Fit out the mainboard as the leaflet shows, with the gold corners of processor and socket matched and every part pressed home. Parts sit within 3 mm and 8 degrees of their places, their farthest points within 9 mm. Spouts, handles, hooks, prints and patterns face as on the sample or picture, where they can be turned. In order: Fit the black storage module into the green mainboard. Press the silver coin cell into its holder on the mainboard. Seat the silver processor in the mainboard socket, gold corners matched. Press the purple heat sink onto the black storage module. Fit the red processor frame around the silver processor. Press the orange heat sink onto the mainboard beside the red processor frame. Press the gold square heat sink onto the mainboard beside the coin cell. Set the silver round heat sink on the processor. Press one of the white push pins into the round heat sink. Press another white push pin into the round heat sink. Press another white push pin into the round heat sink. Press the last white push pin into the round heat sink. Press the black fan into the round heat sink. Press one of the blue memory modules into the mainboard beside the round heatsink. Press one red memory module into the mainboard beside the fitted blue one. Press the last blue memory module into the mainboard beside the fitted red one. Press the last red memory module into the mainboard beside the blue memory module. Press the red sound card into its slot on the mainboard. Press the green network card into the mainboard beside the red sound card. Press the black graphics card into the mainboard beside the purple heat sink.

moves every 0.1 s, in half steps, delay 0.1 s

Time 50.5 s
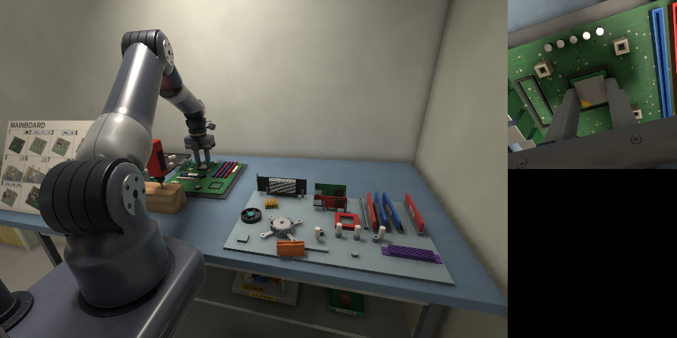C525 R441600477500600501597500475039e437495405

hold
hold
hold
R502490499
R502484499
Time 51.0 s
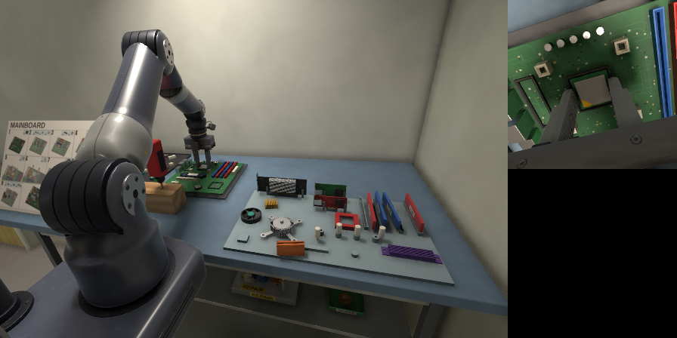C525 R441600477500600501597500475036e437495405

R501486497
hold
hold
hold
R501498497500500500470
hold
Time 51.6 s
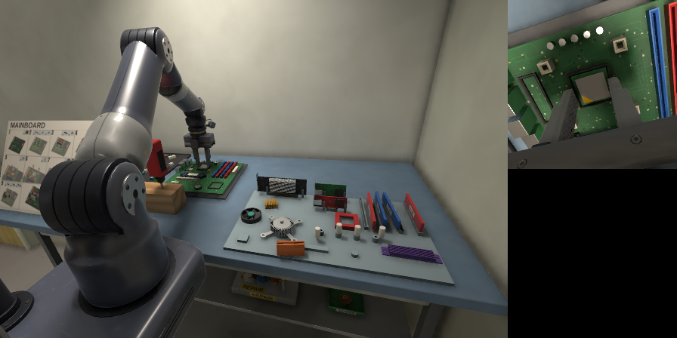C525 R441598477500600501597500475031e437494404

hold
hold
hold
hold
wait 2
R502502499
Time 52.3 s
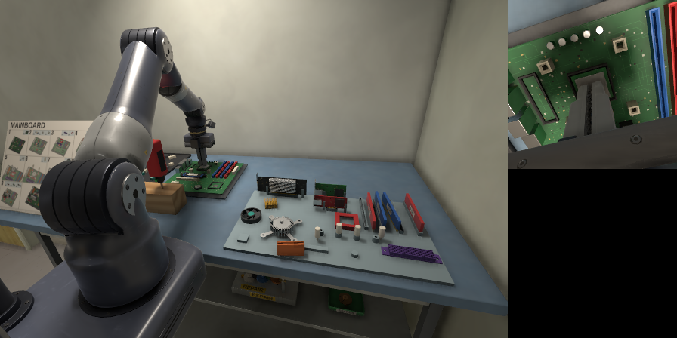C525 R441598477500600501597500475003e437494404

R502508499
R501512497
R501516497
R501518497
R501528497
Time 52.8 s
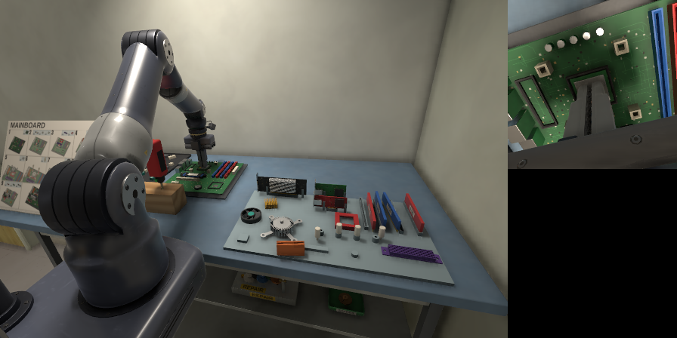C525 R441600477500600501597500475003e437496405

R501534497
R501540497
R501544497
hold
R501532497
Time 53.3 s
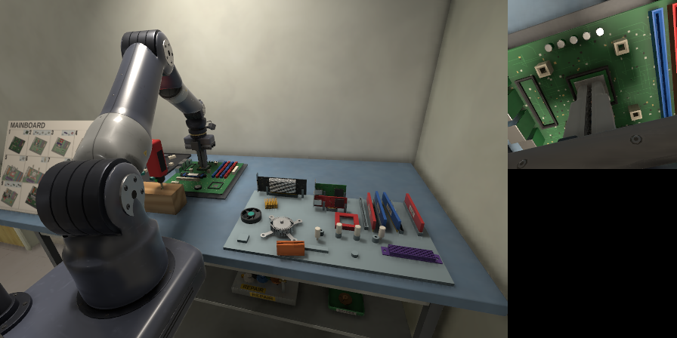C525 R441600477500600502597500475003e437496406

R501514497
R501504497
hold
R501504497
hold
hold
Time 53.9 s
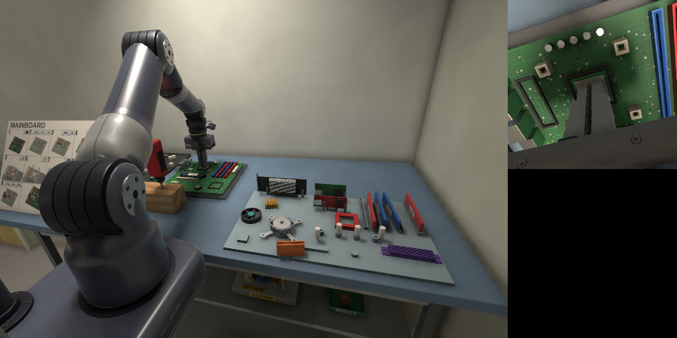C525 R441600477500600501597500475003e437496405

R501490497
R501478497
R501478497
hold
hold
hold
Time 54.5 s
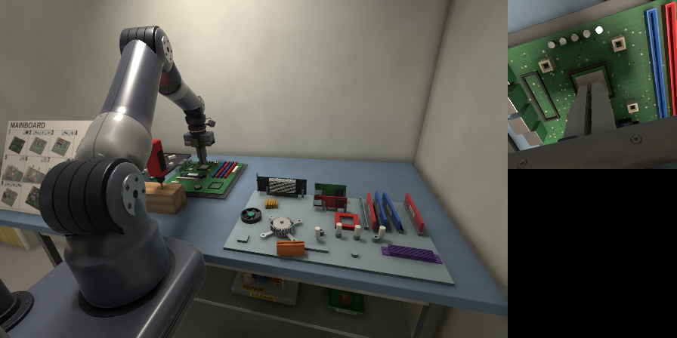C525 R441597477500600501597500475003e437494404

R501490497500500500533
R503478496
R509460491500502500500
R518446483500504500500
R536442465500508500500
R553444447500512500500
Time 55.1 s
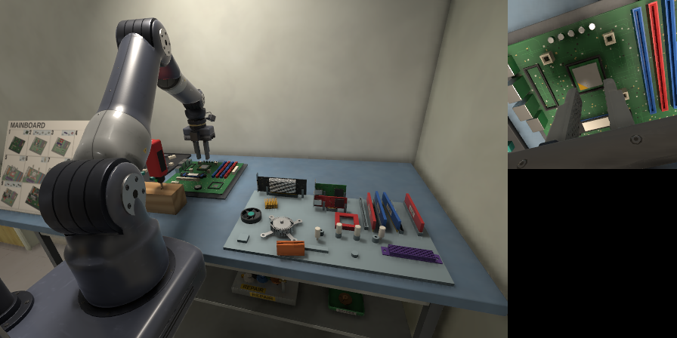C525 R443589475500600501597500474032e438489401

R567456435500518500500
R575470428500522500500
R578484425500526500500
R578490425500528500500
R578496425498528501500
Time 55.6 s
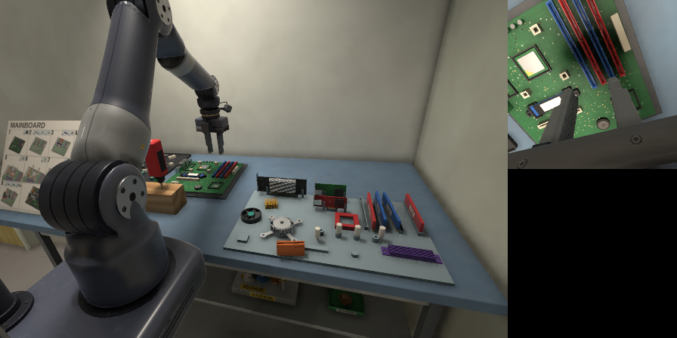C525 R463579456500600501589500455036e447474384

R580498424498528501500
R578500425499530498500
R577500423499530498500
R577498423500528500500
R580498424500528500500
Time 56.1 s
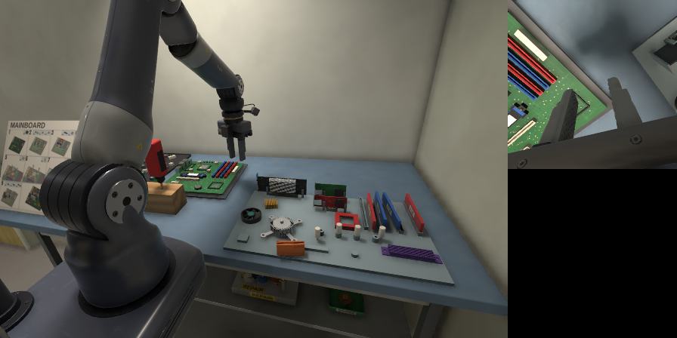C525 R484579435500600501573500432036e456469373

R578500425499528498500
R578500425497530499500
R579498427498530501500
R578500425500528500500
R576500426499528498500
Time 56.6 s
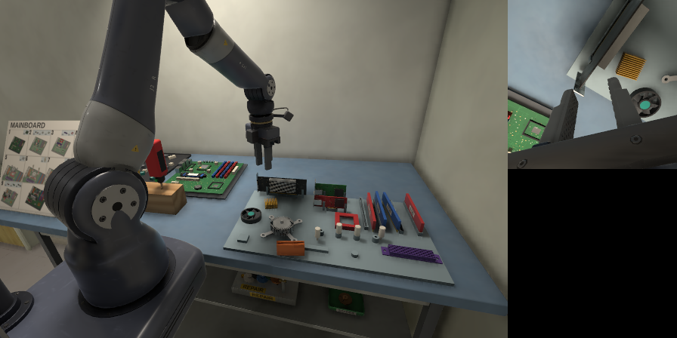C525 R506579415499600500552501414036e464467363

R577500428499528498500
R579500427500528500500
R579500427500528500500
R576498426499528498500
R576498426499530498500
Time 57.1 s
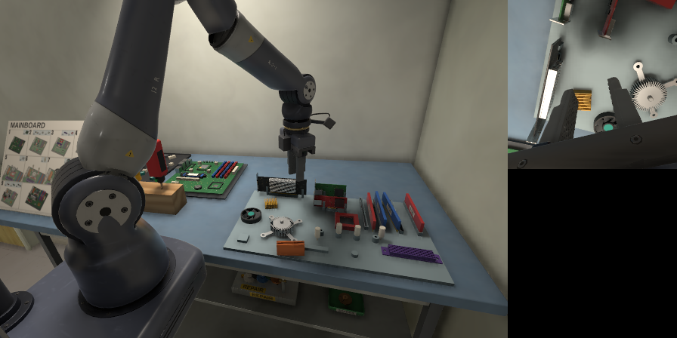C525 R527579395500600501527501404036e474468356

R579498427499530498500
R579500427498528501500
R579500427498528501500
R576502426500528500500
R576502426499528498500
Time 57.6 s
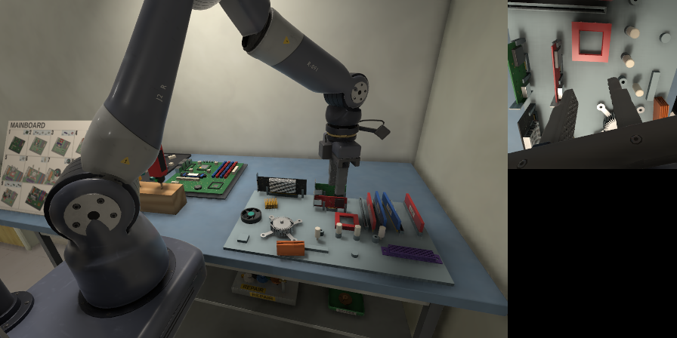C525 R549579374499600500500500400036e485473348

R577504428499528498500
R578512429499528498500
R575524428500524500500
R566540436500518500500
R557552445499514498500
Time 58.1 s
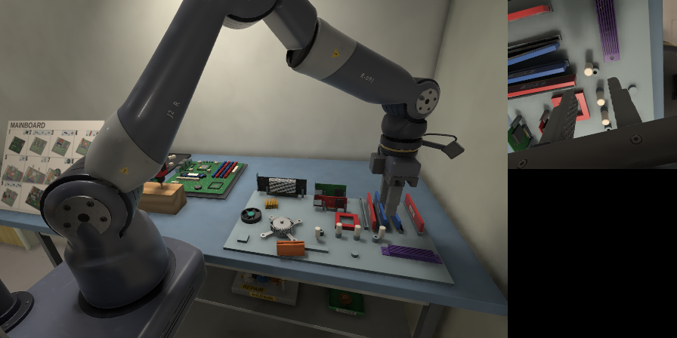C525 R570583354499600500475500403036e500483340

R539558463499508498500
R521556480499504498500
R507540492
R500522500
R496510502
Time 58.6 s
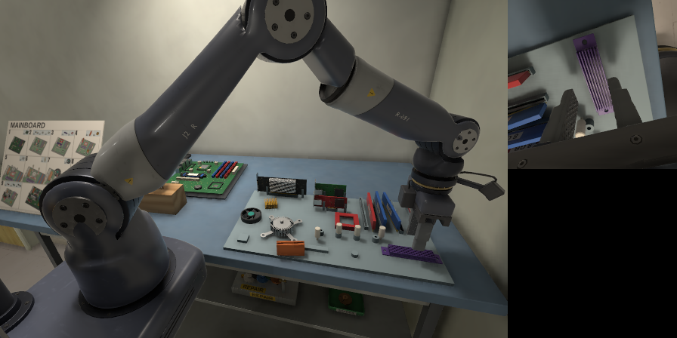C525 R578597347500600500470500405036e507492338

R498506501
hold
hold
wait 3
R495498503
hold
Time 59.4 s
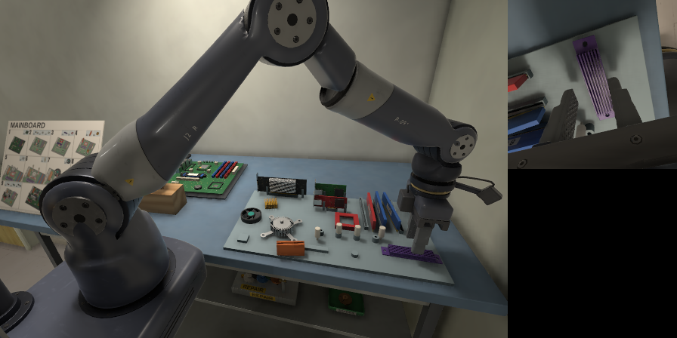C525 R578598347500600500470500405036e507492339

hold
hold
R495502496
R494508492
R495518491
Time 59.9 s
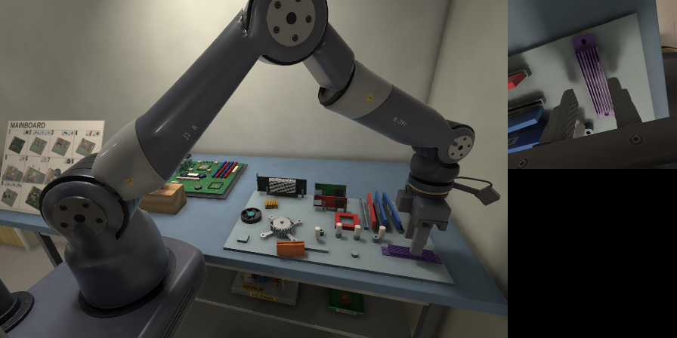C525 R577599346500600500470500405036e507492338

R495526496500502500500
R497522499
R498514501
hold
R497502499
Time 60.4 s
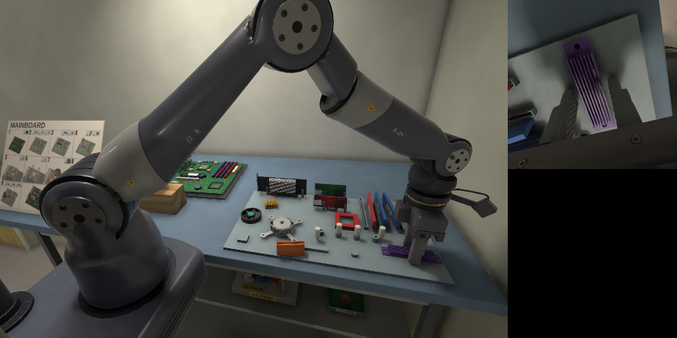C525 R576604346500600500469500405036e509495338

hold
hold
R500498500500500500464
R501496502
hold
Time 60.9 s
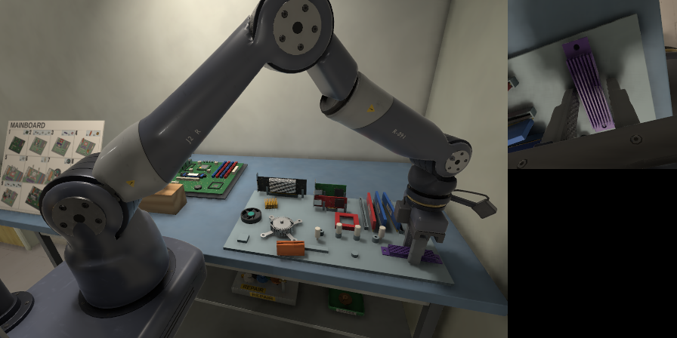C525 R577604346500600500469500405025e509495338

hold
hold
R499490498
R497478499
R495460503
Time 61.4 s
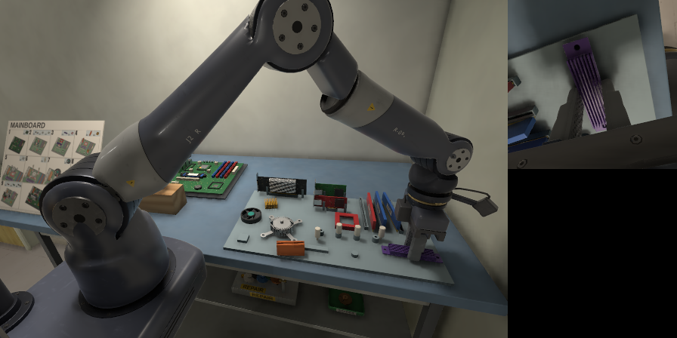C525 R577602346500600500469500405023e509494338

R489444508
R474432519
R456428532
R438436546500498500500
R425452555
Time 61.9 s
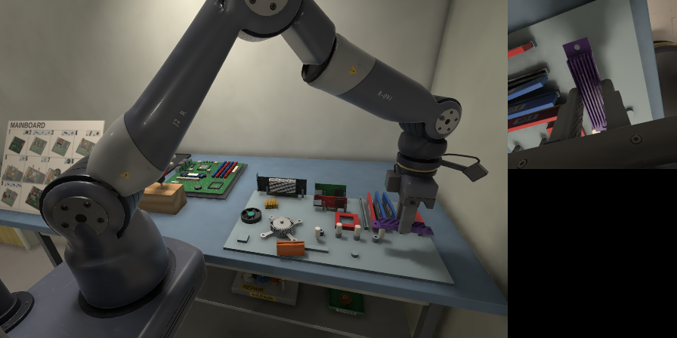C525 R568585353500600500470500405023e497481341

R419468561
R418482564
R417492565
R414496564501498502500
R414498564
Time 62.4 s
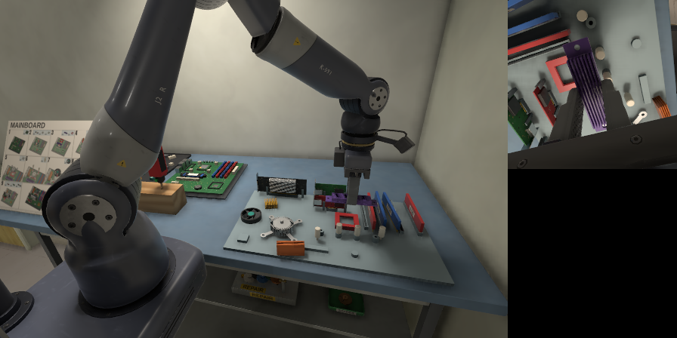C525 R545580371500600500471500404023e482470347

R417498565
R417498565
R416498563500498500500
R414498564
R417498565
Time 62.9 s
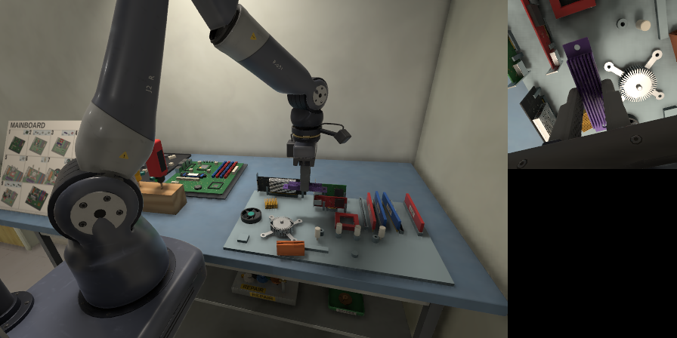C525 R525580387500600500472500404023e472466352

R417500565
R417500565
R417500562503498501500
R417498562
R417498562
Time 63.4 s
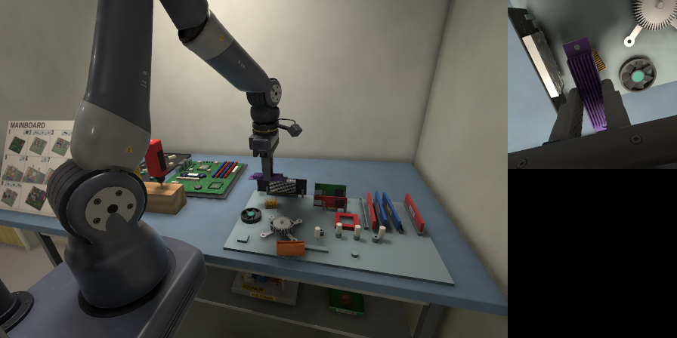C525 R499580407500600501473501404023e459464359

R418498564500498500500
R417500566
R417500565
R418498564
R418498564
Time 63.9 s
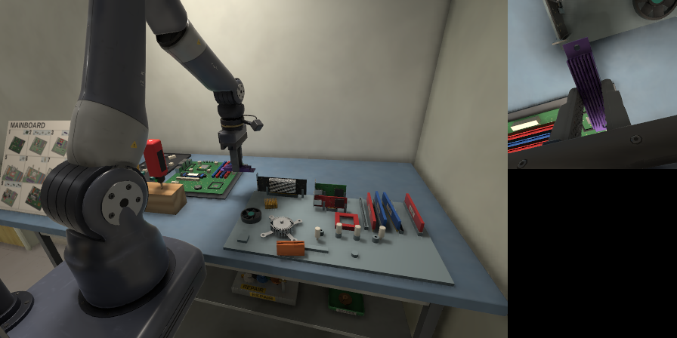C525 R477580425501600500473501404023e451465367

R418500564501498502500
R418500564
R418502564
R417502565
R420508563
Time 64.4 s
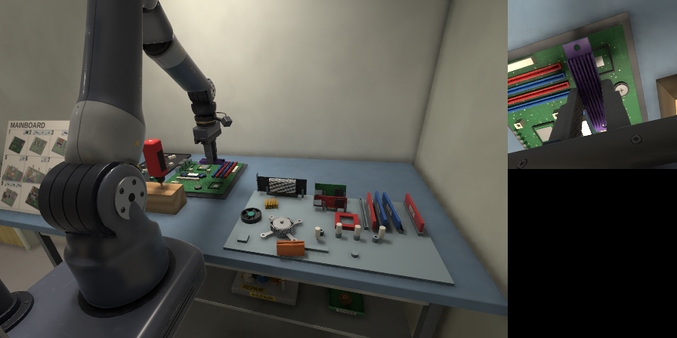C525 R453581443500600501474501403023e442469377

R421516560501498502500
R426528557
R432540552
R452548537
R474550519
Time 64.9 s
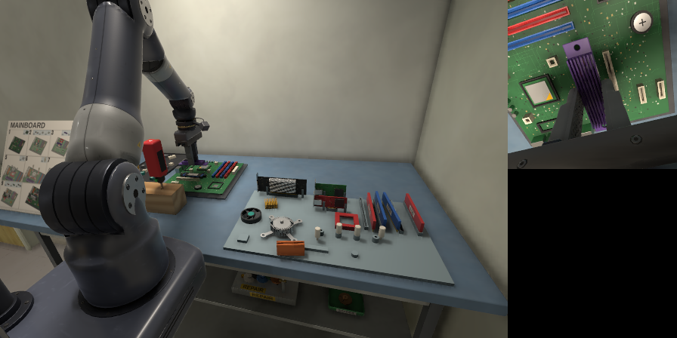C525 R435588457500600500475500403023e435477388

R490536507502500499500
R498522501
R501510497
R503504496
hold
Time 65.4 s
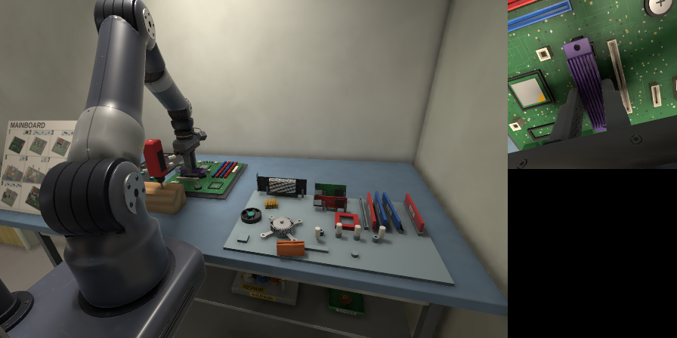C525 R433596459500600501475501403023e433482394

hold
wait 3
R504498495
hold
hold
hold
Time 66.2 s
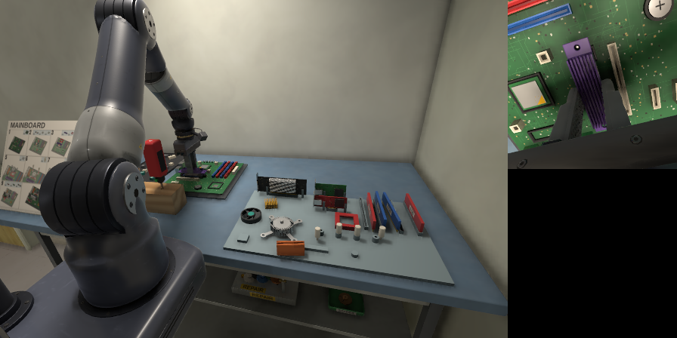C525 R434596459500600501475501403023e434482394

R500502500
R498508501500502500500
R500512500
R501510497
R501506497
hold
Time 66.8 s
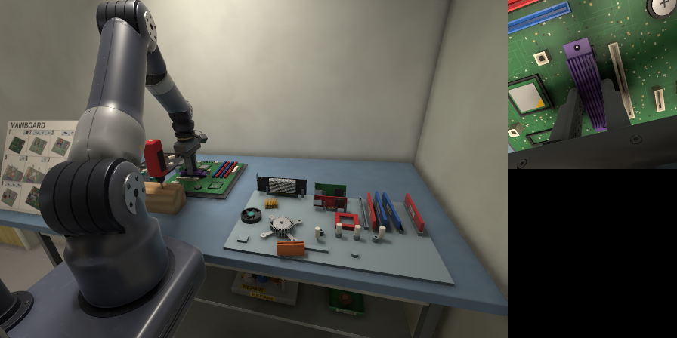C525 R433598459500600501474501403023e433483395

hold
R502500499499500498510
R502500499499500498506
hold
hold
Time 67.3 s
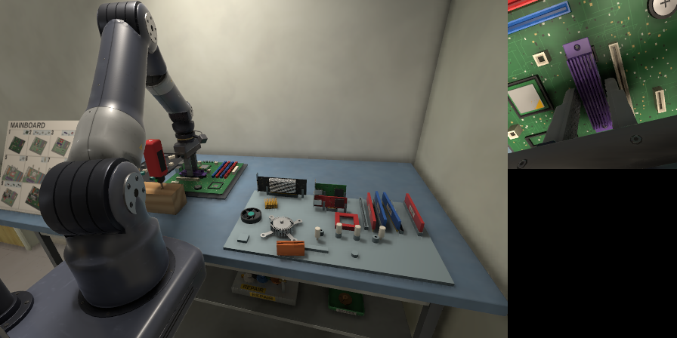C525 R433599459501600500474500403029e433484396

R501498497
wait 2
R501484497
R501472497
R501478497
hold
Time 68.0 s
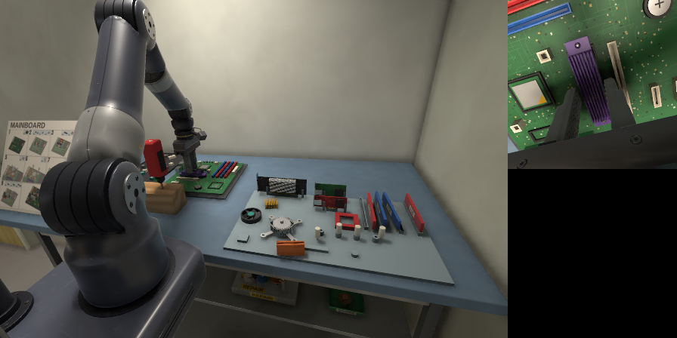C525 R433595459501600500474501403029e433482394

hold
R502498499501500502471
hold
hold
hold
